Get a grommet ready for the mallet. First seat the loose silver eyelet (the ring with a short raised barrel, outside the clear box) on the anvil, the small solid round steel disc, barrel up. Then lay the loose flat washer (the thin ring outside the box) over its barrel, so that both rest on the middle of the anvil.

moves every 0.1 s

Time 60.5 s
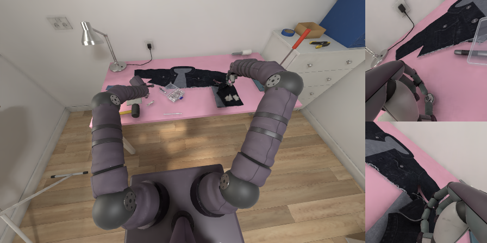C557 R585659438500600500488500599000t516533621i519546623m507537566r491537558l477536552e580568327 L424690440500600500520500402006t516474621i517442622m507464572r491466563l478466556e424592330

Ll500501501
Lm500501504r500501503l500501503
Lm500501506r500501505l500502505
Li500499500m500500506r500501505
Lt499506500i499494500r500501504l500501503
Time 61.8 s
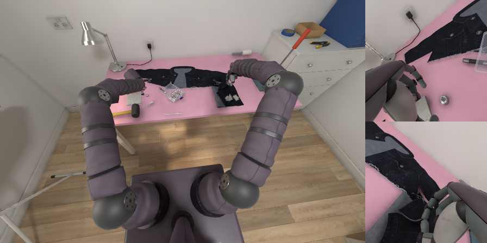C557 R585659438500600500488500599000t516533621i519546623m507537566r491537558l477536552e580568327 L420674437500600500520500402037t514495631i515421632m507465579r491468570l478468562e420580325

L467462471
L470470473
L478480480
L486487487
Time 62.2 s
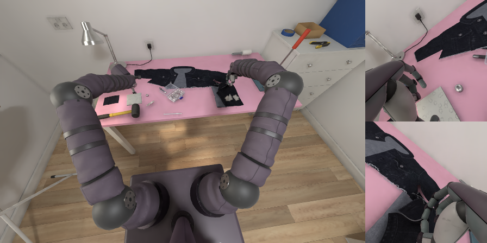C557 R585659438500600500488500599000t516533621i519546623m507537566r491537558l477536552e580568327 L410663429500600500520500402038t515496631i515421632m507465579r491468570l478468562e414569316

L493494493
hold
L499499498
hold
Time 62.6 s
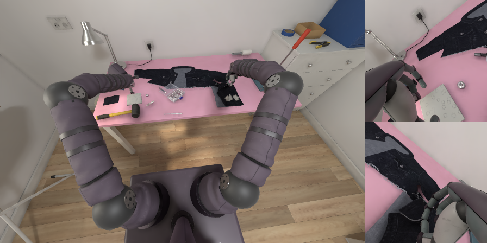C557 R585659438500600500488500599000t516533621i519546623m507537566r491537558l477536552e580568327 L408661427500600500520500402038t515496631i515421632m507465579r491468570l478468562e412568315

hold
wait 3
R489500498
R476501497
R459502495
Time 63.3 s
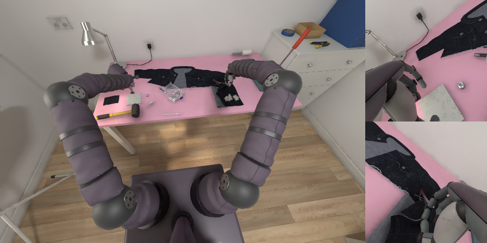C557 R581659437500600500488500599000t516533621i519546623m507537566r491537558l477536552e578567327 L408661427500600500520500402038t515496631i515421632m507465579r491468570l478468562e412568315

R449502494
R443503494
R441504494
R441506494
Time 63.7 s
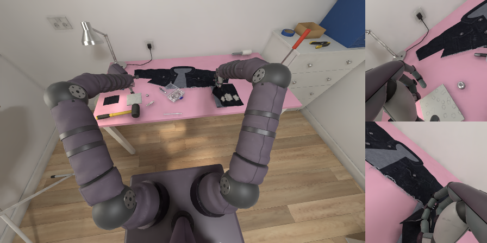C557 R562661436500600500488500599000t516533621i519546623m507537566r491537558l477536552e567562328 L408661427500600500520500402038t515496631i515421632m507465579r491468570l478468562e413568315

R441508493
R443512493
R444516494
R446522494
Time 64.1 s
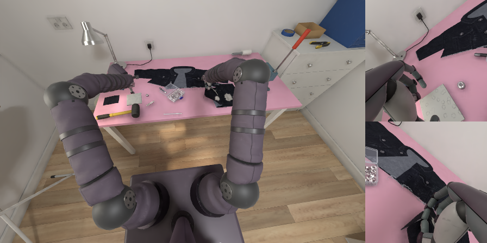C557 R543665434500600500488500599000t516533621i519546623m507537566r491537558l477536552e552560330 L408661427500600500520500402038t515496631i515421632m507465579r491468570l478468562e413568315

R447525495
R449529494
R451531495
R452533495
